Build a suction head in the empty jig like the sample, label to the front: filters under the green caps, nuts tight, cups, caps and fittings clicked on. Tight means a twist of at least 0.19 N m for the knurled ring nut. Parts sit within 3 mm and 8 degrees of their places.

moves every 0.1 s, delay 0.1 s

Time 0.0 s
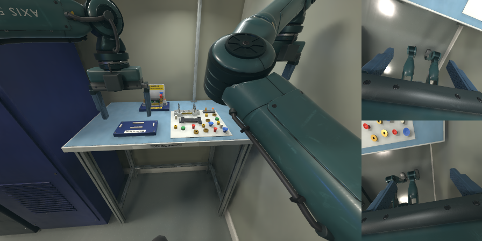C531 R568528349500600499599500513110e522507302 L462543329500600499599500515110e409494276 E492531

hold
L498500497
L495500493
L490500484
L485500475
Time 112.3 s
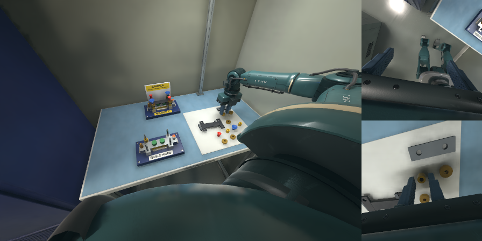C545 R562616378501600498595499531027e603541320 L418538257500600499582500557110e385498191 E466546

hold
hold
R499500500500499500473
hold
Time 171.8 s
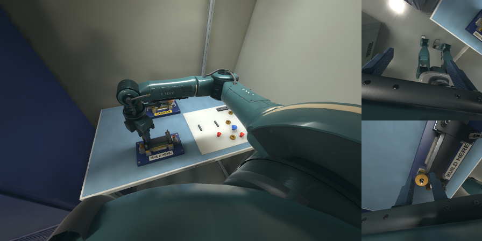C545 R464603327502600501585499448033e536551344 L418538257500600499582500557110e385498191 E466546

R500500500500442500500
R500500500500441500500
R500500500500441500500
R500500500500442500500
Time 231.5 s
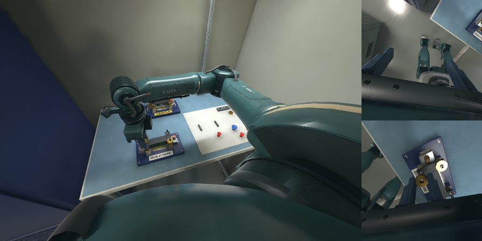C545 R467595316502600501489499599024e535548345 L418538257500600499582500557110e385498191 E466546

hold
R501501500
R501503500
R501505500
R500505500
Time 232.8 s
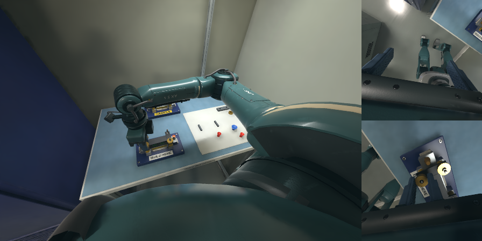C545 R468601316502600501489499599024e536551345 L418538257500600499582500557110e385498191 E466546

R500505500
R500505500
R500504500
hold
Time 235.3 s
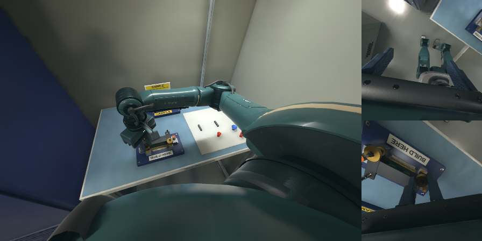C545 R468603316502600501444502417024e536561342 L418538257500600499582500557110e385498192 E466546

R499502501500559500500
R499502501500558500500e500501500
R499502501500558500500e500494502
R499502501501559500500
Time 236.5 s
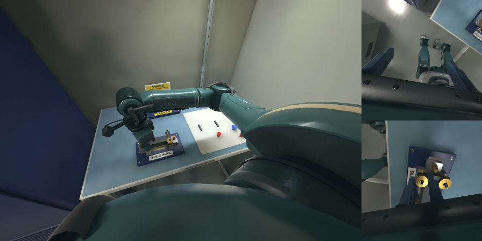C545 R468603316502600501435501576024e536562342 L418538257500600499582500557110e385498192 E466546

R500500500500442500500
R500499500500441500500
R500500500500441500500
R500500500500442500500e501489503
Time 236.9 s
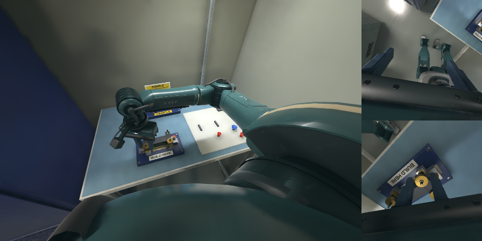C545 R468603316502600501400502504034e536558343 L418538257500600499582500557110e385498191 E466546

R500500500500441500500
R499499500500441500500
R500500500500441500500
R500500500499441500500
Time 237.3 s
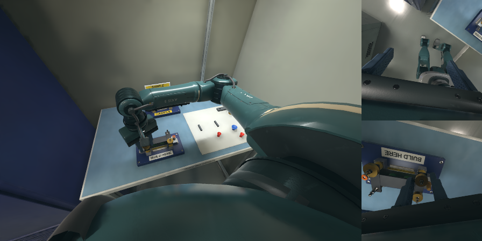C545 R468603316502600501434502425034e536554344 L418538257500600499582500557110e385498191 E466546

R500500500499442500500
R500500500500441500500
R500500500500441500500
R500500500500442500500
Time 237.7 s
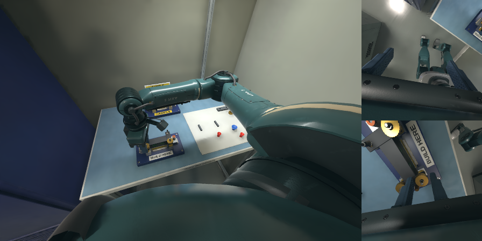C545 R468603316502600501518500402034e536552344 L418538257500600499582500557110e385498191 E466546

R500500500500441500500
R500500500500440500500
R500500500500441500500
R500500500500442500500
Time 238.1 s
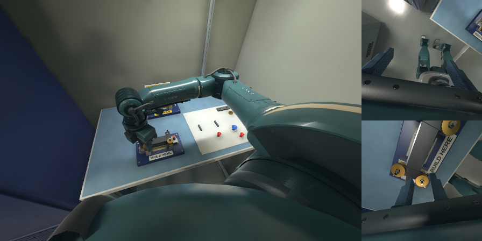C545 R468603316502600501588499452034e536550345 L418538257500600499582500557110e385498191 E466546

R500499500500442500500
R500499500500441500500
R500500500500441500500
R500501500500442499500
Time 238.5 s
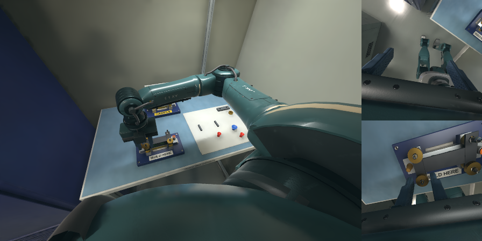C545 R468603316502600501592498539034e537548345 L418538257500600499582500557110e385498191 E466546

R500500500500441499500
R499500500500450500466e500493501
R500500500500491500500
R500500500500535500500
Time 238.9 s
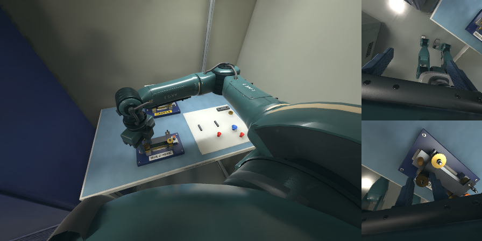C545 R468603316502600501532498595029e536546345 L418538257500600499582500557110e385498191 E466546

R500500499500555500500
R500500499500559500500
R500500499500558500500
R500500499500559500500
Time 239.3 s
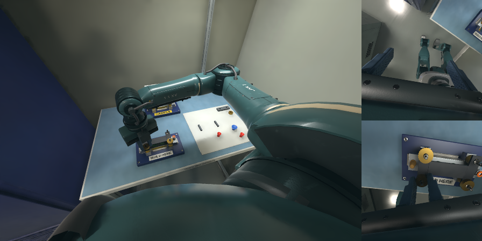C545 R468603316502600501585497553022e536547345 L418538257500600499582500557110e385498191 E466546

R499500499500559500500
R499500499500560500500
R499500499500558500500
R499500499500559500500
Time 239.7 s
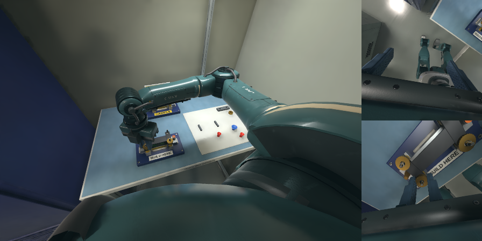C545 R468603316502600501594498467022e536549345 L418538257500600499582500557110e385498191 E466546

R499500499500559500500
R498500499501559500500
R498500500501558500500e500503500
R498500500500558501500
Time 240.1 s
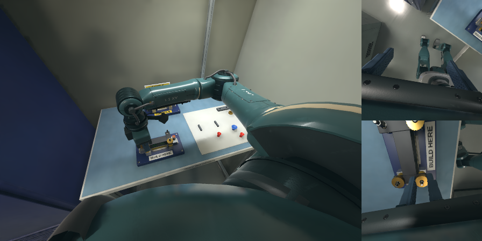C545 R468603316503600501532500405022e536552344 L418538257500600499582500557110e385498191 E466546

R498500500500558501500
R498500500501559501500
R498500501501559501500
R498500501501559500500
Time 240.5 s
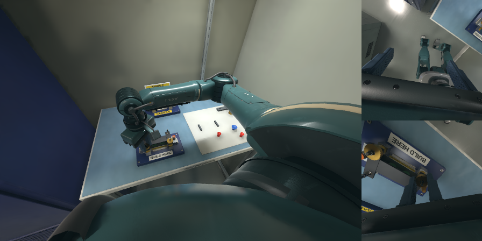C545 R468603316503600500447502415022e536554344 L418538257500600499582500557110e385498191 E466546

R499500501501559500500
R499501501501558500500
R499501501501558500500
R500501500501560500500
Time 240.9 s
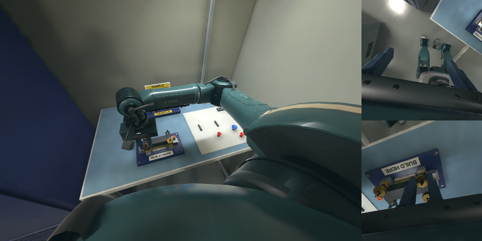C545 R468603316502600500401502488022e536557343 L418538257500600499582500557110e385498192 E466546

R500501500500559500500
R500501500500555500500e501504499
R501501500500534500500
R501501500500512500500
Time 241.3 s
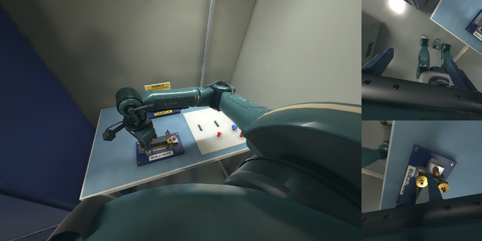C545 R468603316502600501427501569022e536561342 L418538257500600499582500557110e385498191 E466546

hold
hold
R501500500500474500511
R501500500500449500500
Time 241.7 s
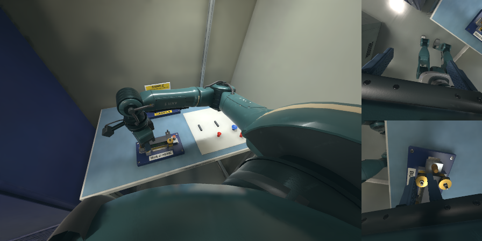C545 R468603316502600501435501576022e536561342 L418538257500600499582500557110e385498192 E466546

R500499500500442500500
R499499500500442500500
R499499500500441500500
R500500500500441500500
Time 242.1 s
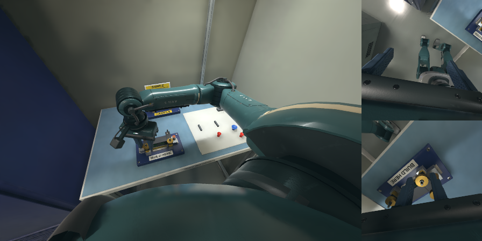C545 R468603316502600501400502504033e536557343 L418538257500600499582500557110e385498191 E466546

R500500500500442500500
R500500500500442500500
R500500500500441500500
R500500500500441500500
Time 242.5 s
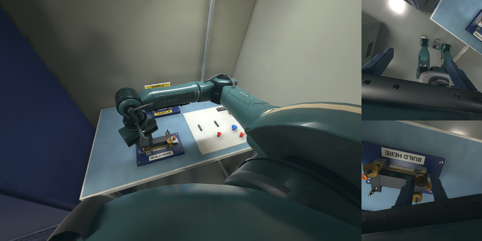C545 R468603316502600501434502425033e536555344 L418538257500600499582500557110e385498191 E466546

R500500500499442500500
R500500500499442500500
R500500500500442500500
R500500500500441500500
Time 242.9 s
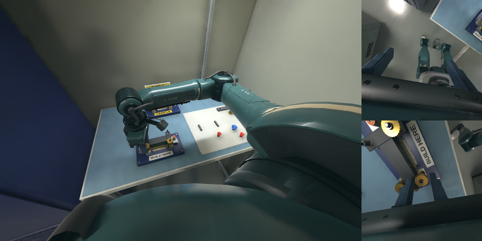C545 R468603316502600501518500402033e536552344 L418538257500600499582500557110e385498191 E466546

R500499500500441500500
R500500500500442500500
R500500500500441500500
R500500500499441500500
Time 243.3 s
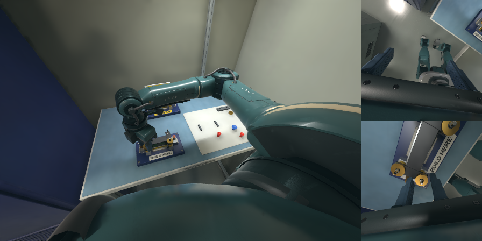C545 R468603316502600501588499452033e536550345 L418538257500600499582500557110e385498191 E466546

R500500500499442500500
R500500500500442500500e499492501
R500500500500441500500
R499500500500442500500
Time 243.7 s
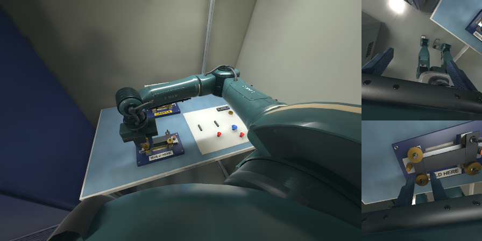C545 R468603316502600501592498539033e536547345 L418538257500600499582500557110e385498191 E466546

R500500500500441500500
R500500500500449500467
R500500500500491500500
R500500500500536500500
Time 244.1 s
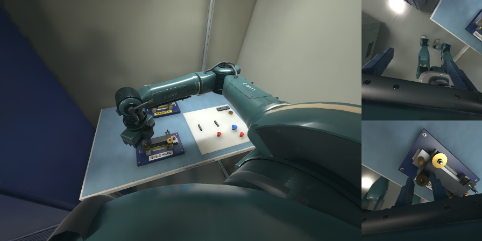C545 R468603316502600501531499595032e536546345 L418538257500600499582500557110e385498191 E466546

R500500499500555500500
R500500499500559500500
R500500499500559500500
R500500499500558500500
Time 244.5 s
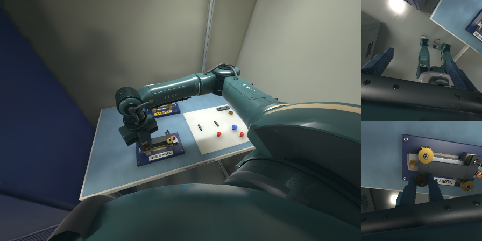C545 R468603316502600501585498553024e536547345 L418538257500600499582500557110e385498191 E466546

R499500499500559500500
R499500499500559500500e500501500
R499500499500559500500
R499500499500559500500
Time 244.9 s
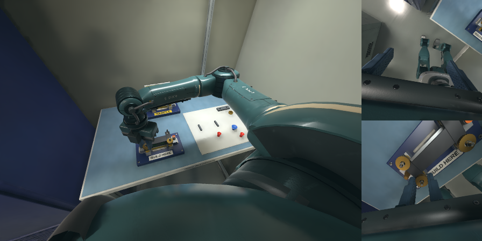C545 R468603316502600501594498467024e536549345 L418538257500600499582500557110e385498191 E466546

R499500499500559500500
R498500499500559500500
R498500499500558500500
R498500500500559501500
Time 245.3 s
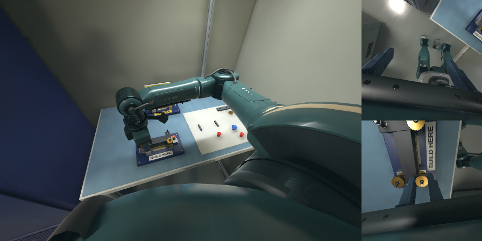C545 R468603316503600501533500406024e536551345 L418538257500600499582500557110e385498191 E466546

R498500500501559501500
R498500500501558500500
R498500501501558500500
R498500501501558501500
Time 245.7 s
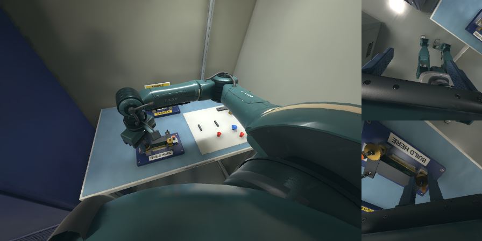C545 R468603316503600500447502415024e536554344 L418538257500600499582500557110e385498191 E466546

R499500501501559501500
R499500501500559500500
R499500500500559500500
R500500500500559500500
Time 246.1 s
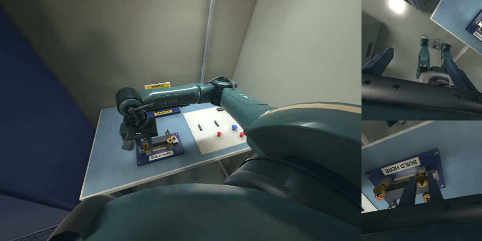C545 R468603316502600501401502488024e537557343 L418538257500600499582500557110e385498192 E466546

R500501501500559500500
R500501501500555500500
R500501500500535500500
hold
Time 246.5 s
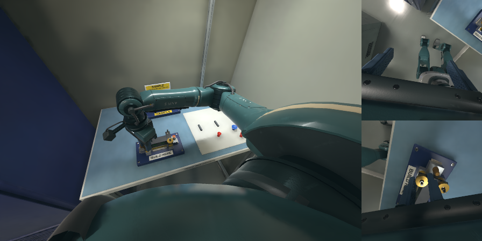C545 R468603316502600500427501569024e536561342 L418538257500600499582500557110e385498192 E466546

R501500500
hold
hold
hold
R500500500500475500510e500492502
